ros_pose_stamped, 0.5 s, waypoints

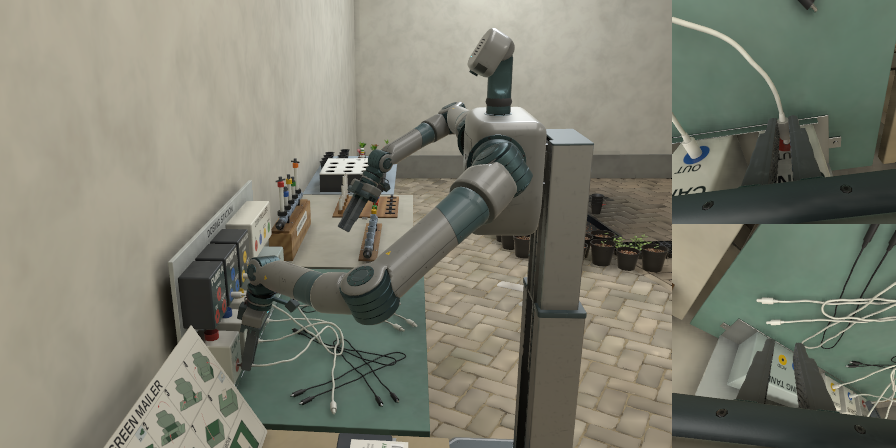R 498 -399 195, 47 34 -81, -58 81 0, 25. L 683 289 61, 24 0 -97, 1 100 0, 13. Base. Camera 288 1671 887, 11 -94 -31, -99 -11 -3
right_pose: {position: {x: 0.4976, y: -0.3989, z: 0.1954}, orientation: {x: -0.292, y: 0.907, z: 0.093, w: 0.290}}
right_gripper: {position: 0.0253}
left_pose: {position: {x: 0.6825, y: 0.2891, z: 0.0613}, orientation: {x: 0.006, y: 0.993, z: 0.001, w: 0.118}}
left_gripper: {position: 0.0135}
base: {forward: 0.0000, left: 0.0000, turn_left: 0.000}

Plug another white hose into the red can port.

right_pose: {position: {x: 0.4967, y: -0.3990, z: 0.1956}, orientation: {x: -0.292, y: 0.907, z: 0.093, w: 0.290}}
left_pose: {position: {x: 0.7109, y: 0.2887, z: 0.0619}, orientation: {x: 0.005, y: 0.990, z: -0.002, w: 0.138}}
left_gripper: {position: 0.0000}
base: {forward: -0.0007, left: 0.0000, turn_left: 0.001}
